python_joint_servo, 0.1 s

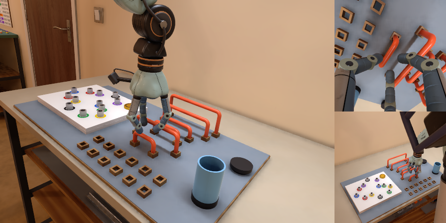R joints 17 21 107 4 43 -21, 433 -135 83, 1 0 -100, 100 1 1, 31, tips 0 -24 147, 20 12 146, -21 12 147. Torso joints 256. Base. Camera 51 -501 362, 72 57 -40, 65 -75 9
arm.servo_j([0.296, 0.360, 1.873, 0.074, 0.756, -0.360])
arm.gripper.move(0.031)
arm.move_thumb(0.000, -0.024, 0.147)
arm.move_index(0.020, 0.012, 0.146)
arm.move_middle(-0.021, 0.012, 0.147)
torso.move(0.256)
base.move(0.000, 0.000, 0.000)

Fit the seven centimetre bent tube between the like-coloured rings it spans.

arm.servo_j([0.297, 0.366, 1.877, 0.065, 0.744, -0.354])
arm.gripper.move(0.032)
arm.move_middle(-0.020, 0.012, 0.146)
